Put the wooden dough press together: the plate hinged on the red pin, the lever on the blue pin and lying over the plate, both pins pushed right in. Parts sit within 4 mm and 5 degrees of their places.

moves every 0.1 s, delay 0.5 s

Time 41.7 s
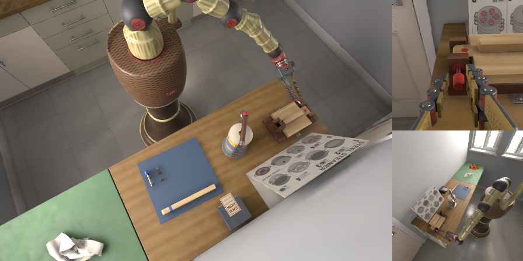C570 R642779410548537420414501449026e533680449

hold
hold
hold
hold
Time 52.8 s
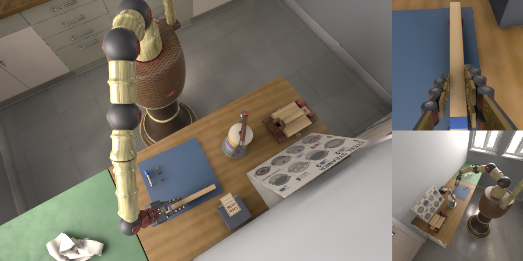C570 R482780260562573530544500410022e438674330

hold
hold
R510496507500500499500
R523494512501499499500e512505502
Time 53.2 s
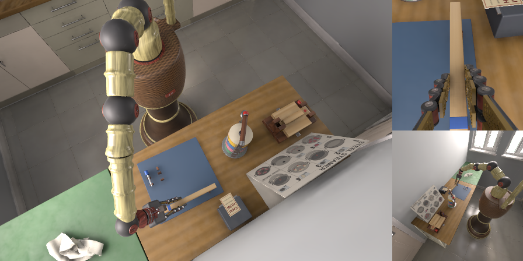C570 R482771260562573530544500410022e438665330

R537493517501498499500
R545492519502498499500
R551491522502498498500
R552491523503497498500
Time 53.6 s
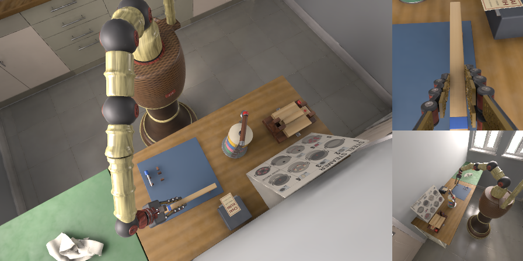C570 R482770260562573531544500410022e438665330

R552491524
R551490524502498499500
R551490525502498499500e529499506
R551489525502497499500e529503508
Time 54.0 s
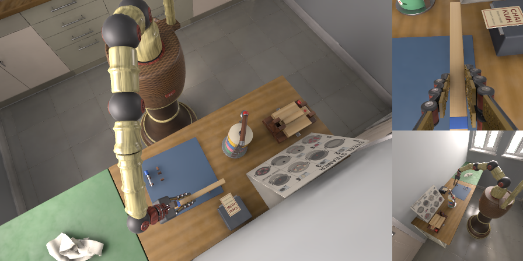C570 R495768266562571533546501411022e445662332

R552490525502498499500
R551489526502498499500
R550489527502498499500
R550488528502498499500
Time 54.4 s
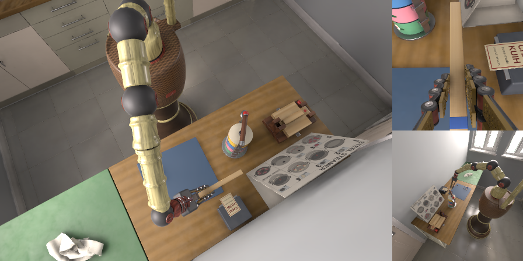C570 R517766275562569537549503413022e457657335

R549488529502499500500
R548489530501499500500
R547487530501499500500e528500513
R547488532501499501500e527501513
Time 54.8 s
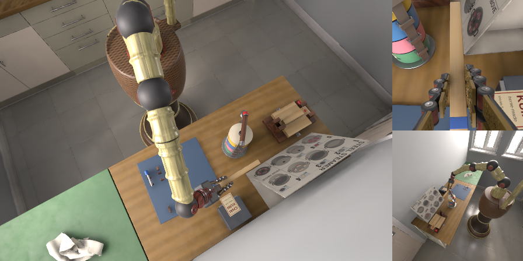C570 R538762285561568541552505415022e468654339

R546488533502499501500e527501514
R545487533e527500515
R543489535501499500500
R542489537501499501500
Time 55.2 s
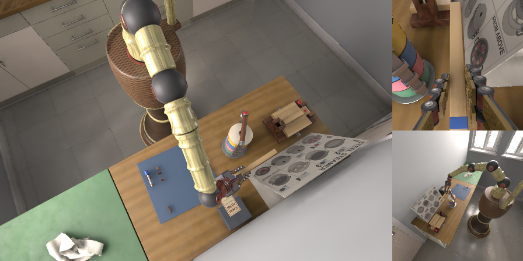C570 R559758296560567544554507416022e479650344

R541488537
R540489539501500501500
R539490540501500501500
R537492541501501502500
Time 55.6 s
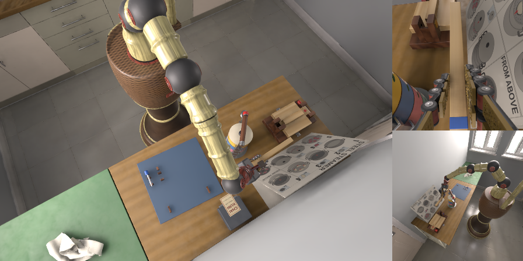C570 R578754309558567546555510417022e490647351

R535494543501501502500
R533495545e521502521
R531498546501501501500e521504523
R529502547501501502500e520505522
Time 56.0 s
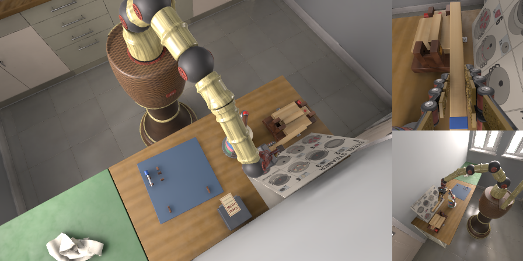C570 R596751325556568547555511418022e500643359

R527505546500502502500e521506522
R523509545500502502500e519508521
R517512540501502502500e517511518
R512511532e514512512
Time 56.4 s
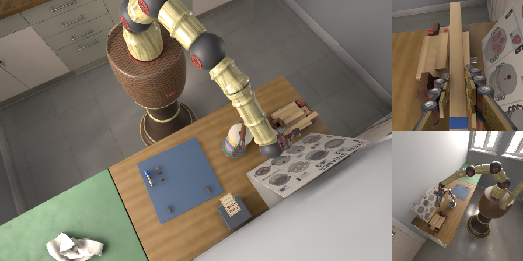C570 R611749343554569547554514417022e508640368

R507508521501501501500e511511508
R503504512e508509505
R500500505e506508502
R498499502e504507500
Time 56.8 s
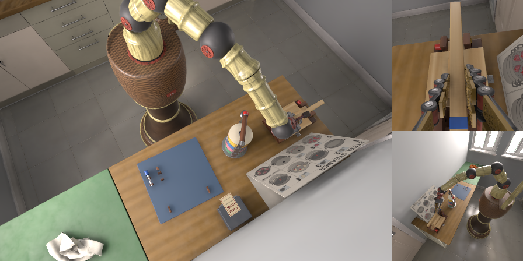C570 R623752362553571546552516416022e515640378

Re504507499
hold
hold
hold
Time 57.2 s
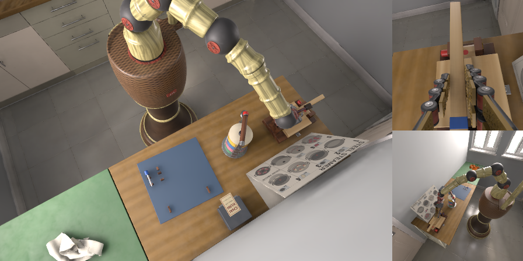C570 R627757372552572546550518415022e519642383

hold
R497497499
R496497499
hold
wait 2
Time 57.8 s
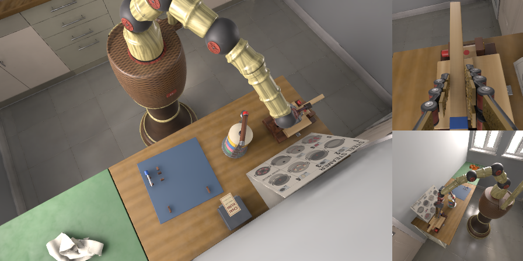C570 R627757372552572546550518415022e519642383

R499499499500500499500
R500501498
R500503497500500499500
R501504496
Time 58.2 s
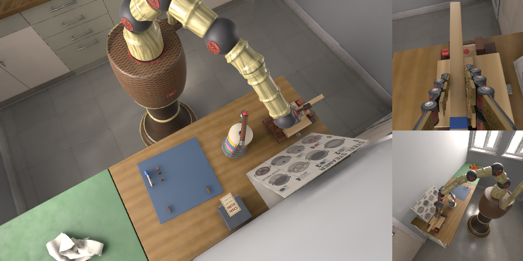C570 R627757372552572546550518415022e518642383

R501505495
R501506495499500499500
R499508498496500497500
R498507502491500494500
R497506503489500493500
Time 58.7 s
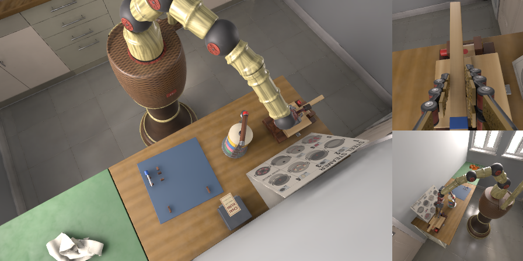C570 R627758371552572546550518415022e519643382

R496506502490500494500
R496508502494499496500
R497509501
R498507501500500500500
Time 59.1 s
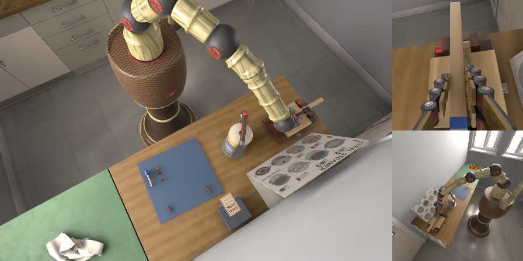C570 R628762370553572545550516415022e519646382

R498503500
hold
hold
R498500501
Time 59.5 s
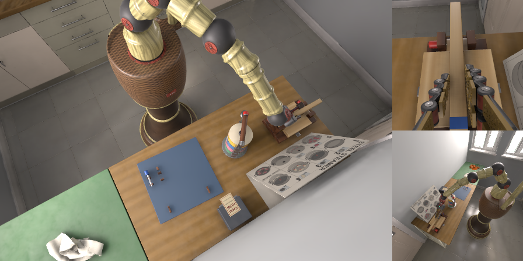C570 R627765370559572535551500414022e517646386

R499500501500500500516
hold
hold
hold
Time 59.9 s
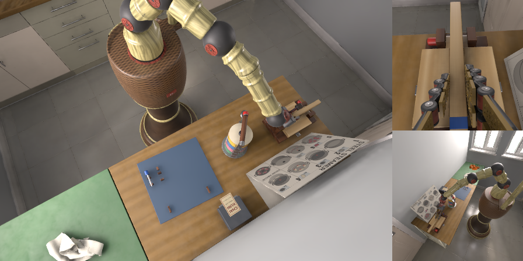C570 R627768370559572535551500414022e517647385

R498500501
R498499501
hold
hold
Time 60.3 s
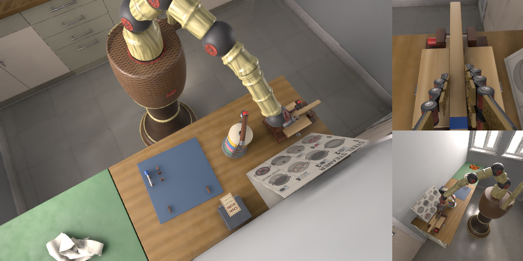C570 R627768370559572535551500414022e517648385

R498497500
R496492499
R492484497
R487472493500501499497e490485499
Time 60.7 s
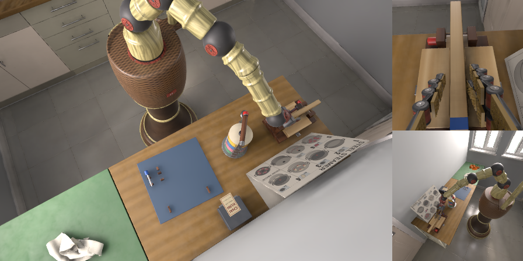C570 R628768371559572535551500414037e517648385

R481464490500502499500
R475457484501505498500
R470455480502506498500
R466456478502507497500
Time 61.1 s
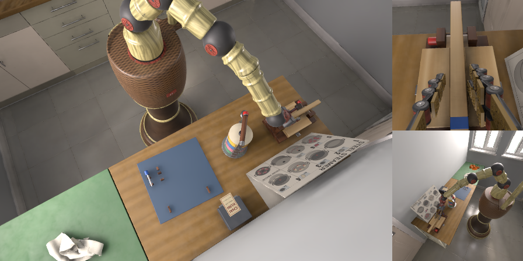C570 R627768370559572535551500414038e517647385

R465457478502508497500
R463458478502508497500
R463458477502508497500
R461461477501509497500
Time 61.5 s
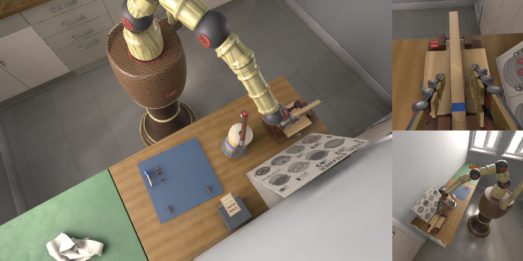C570 R621755366562571533547499412038e509636386

R459463477501509497500e467476505
R456465477501509497500e466480507
R455467477501510498500
R453471477501511498500
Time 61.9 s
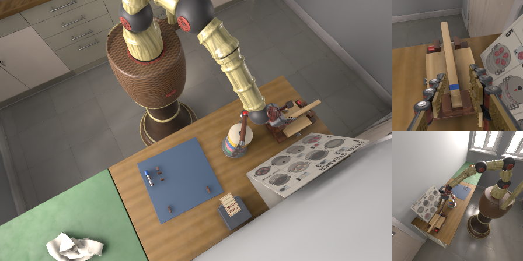C570 R607738357569567527537499407035e496621387

R451474477501511497500
R449479477501511497500
R448482477501511498500
R446486478500512498500
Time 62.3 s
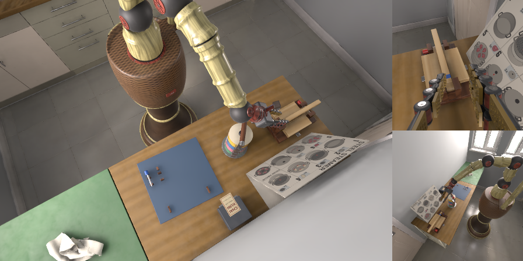C570 R591723347575564519525499403035e481610390

R445491480500512498500
R443496481500513499500
R443499481500513499500
R443503482500513499500
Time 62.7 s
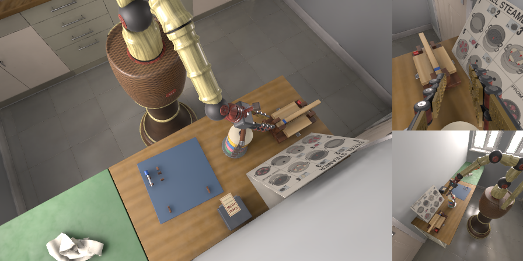C570 R571713337579560507509500400035e467602396

R443508484500513499500
R444512485500513500500
R444515486500513500500
R445517486500513500500
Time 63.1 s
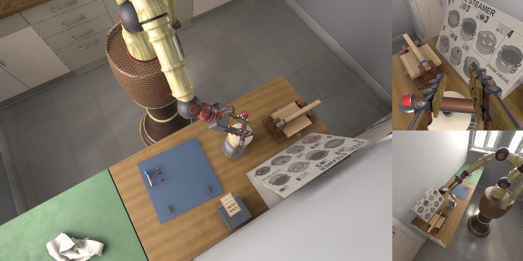C570 R552709330581558495494500400035e456598402

R445520488500513500500
R446522489500512500500
R447525490500512501500
R448527491500513501500
